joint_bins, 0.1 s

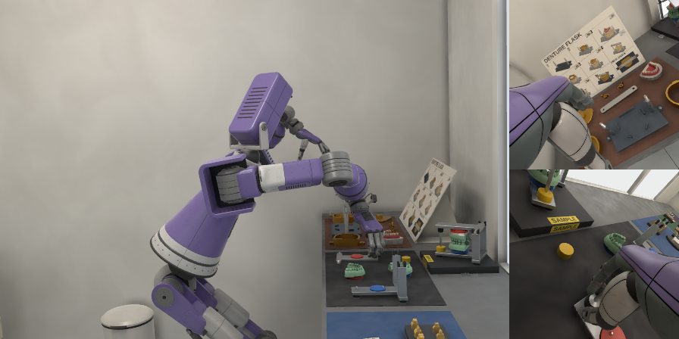R joints 131 4 -115 90 80 -98 150, 515 -15 27, 0 0 -100, 43 -90 0, 20, tips 15 31 124, 21 65 125, 4 66 125, -13 61 122. L joints -32 73 113 124 100 -98 19, 319 419 292, 0 0 -100, -100 0 0, 96, tips 15 12 123, 21 -106 124, 4 -106 125, -13 -107 122. Torso joints 339. Base. Camera 344 -1876 558, -11 99 -12, 99 11 -6

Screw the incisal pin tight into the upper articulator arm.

132 139 124 148 108 145 103 59 128 128 128 128 128 128 128 128 128 128 128 128 128 128 128 128 128 128 128 255 128 128 128 128 128 128 128 128 128 128 128 128 128 128 128 128
